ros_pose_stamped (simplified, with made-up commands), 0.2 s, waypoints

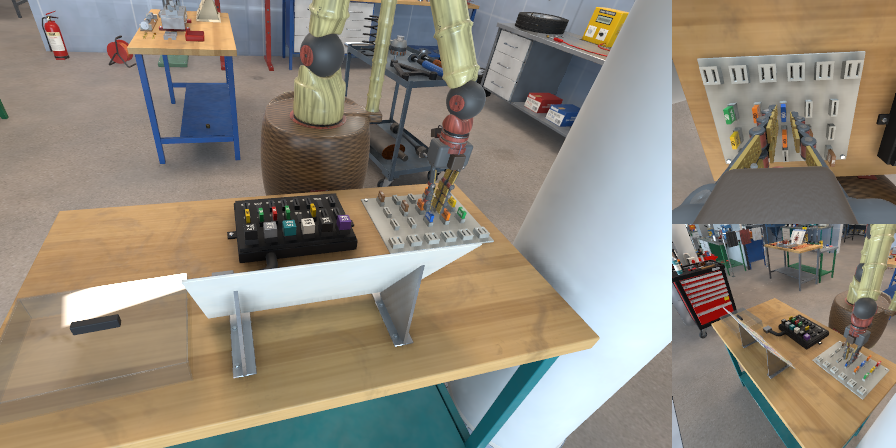R 413 280 67, 1 -1 -100, 13 -99 1, 20. Camera 1174 -132 606, -77 16 -61, 13 99 9
pose: {position: {x: 0.4126, y: 0.2803, z: 0.0668}, orientation: {x: 0.998, y: 0.067, z: 0.004, w: 0.005}}
gripper: {position: 0.0199}

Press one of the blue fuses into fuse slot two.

pose: {position: {x: 0.4124, y: 0.2795, z: 0.0635}, orientation: {x: 0.998, y: 0.066, z: 0.003, w: -0.002}}
